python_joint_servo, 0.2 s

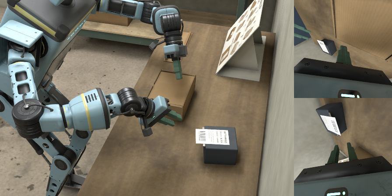R joints 107 61 -74 97 89 -41 -80, 655 -276 130, 62 50 -60, -64 -13 -76, 26. L joints 108 17 -65 87 71 -74 59, 610 -35 147, 32 -50 -81, 18 87 -47, 0. Torso joints 345. Base. Camera 915 -1448 1119, -24 77 -60, 96 29 0
right.servo_j([1.868, 1.068, -1.296, 1.690, 1.556, -0.720, -1.389])
right.gripper.move(0.026)
left.servo_j([1.890, 0.289, -1.128, 1.522, 1.236, -1.297, 1.034])
left.gripper.move(0.000)
torso.move(0.345)
base.move(0.000, 0.000, 0.000)

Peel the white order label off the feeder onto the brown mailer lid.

right.servo_j([1.734, 1.092, -1.177, 1.551, 1.850, -0.605, -1.838])
